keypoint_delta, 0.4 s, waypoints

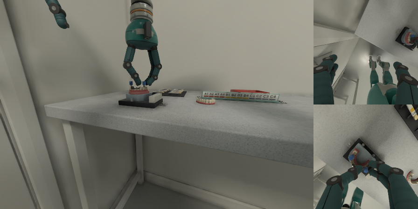R -40 5 322, 0 100 0, 88 0 47, 13, tips 0 -16 146, 12 14 147, -12 15 147. L -267 -115 239, 0 100 0, 99 0 10, 126, tips 0 75 145, 12 -74 147, -12 -74 147. Base. Camera 78, 0 24 97, 100 0 0

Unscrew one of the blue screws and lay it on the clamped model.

R503501500507499514491499485t500506500i500494500m500494500 L500500500 B500500500
